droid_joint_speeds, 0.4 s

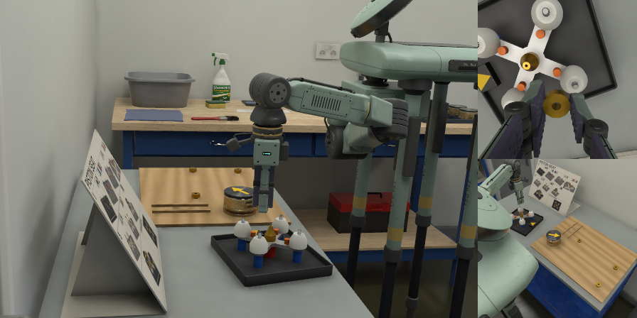R joints -90 111 85 72 -109 -102 -153, 588 460 1005, 0 -1 -100, 20 98 -1, 23. Torso joints 618. Base. Camera 874 1636 1415, -18 -95 -25, -98 18 5

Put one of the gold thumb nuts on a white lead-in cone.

[0.10, 0.00, 0.07, -0.24, 0.01, 0.00, -0.11, 0.88, 0.000, 0.000, 0.000, 0.000]
